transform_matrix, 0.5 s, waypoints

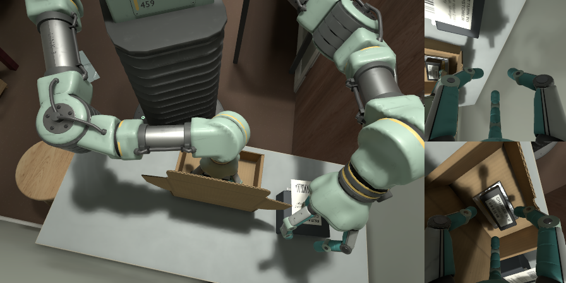R 516 12 884, 1 0 -100, -1 100 0, 75, tips 0 -46 147, 40 23 147, -39 22 146. L 716 105 1049, 28 -32 -90, 91 40 14, 50, tips 0 34 147, 28 -16 147, -28 -16 147. Base. Camera 675 -84 1534, -35 16 -92, 32 95 4
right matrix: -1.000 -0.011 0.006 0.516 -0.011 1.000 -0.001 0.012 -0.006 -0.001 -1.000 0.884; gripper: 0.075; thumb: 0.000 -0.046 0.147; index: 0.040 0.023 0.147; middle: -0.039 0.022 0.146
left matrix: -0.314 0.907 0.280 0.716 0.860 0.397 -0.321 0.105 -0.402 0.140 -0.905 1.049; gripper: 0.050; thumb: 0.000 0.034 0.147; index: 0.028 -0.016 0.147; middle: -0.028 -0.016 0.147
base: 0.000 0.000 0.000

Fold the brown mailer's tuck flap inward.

right matrix: -0.942 -0.333 0.033 0.481 -0.334 0.940 -0.063 -0.024 -0.010 -0.070 -0.997 0.940; gripper: 0.073; thumb: 0.000 -0.045 0.146; index: 0.039 0.022 0.146; middle: -0.038 0.023 0.146
left matrix: -0.140 0.925 0.354 0.688 0.842 0.299 -0.449 0.029 -0.520 0.235 -0.821 1.130; gripper: 0.044; thumb: 0.000 0.031 0.147; index: 0.026 -0.015 0.147; middle: -0.026 -0.015 0.147
